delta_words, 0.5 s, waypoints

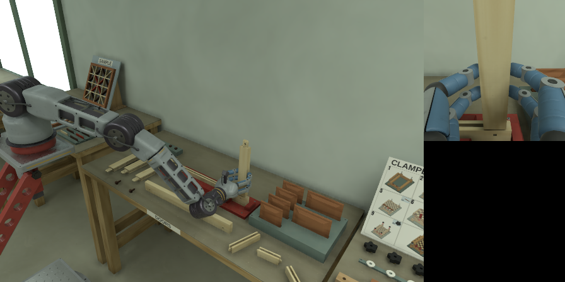R 134 717 1086, 63 -1 78, 78 -2 -63, 33, tips 19 -23 146, 18 25 146, -18 25 146, -18 -24 146. Base. Camera 872, 0 45 89, 100 -1 0

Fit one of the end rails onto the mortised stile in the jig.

R down 5 tipaway 0 open 1t500499500i500501500m500501500r500498500 B500500500
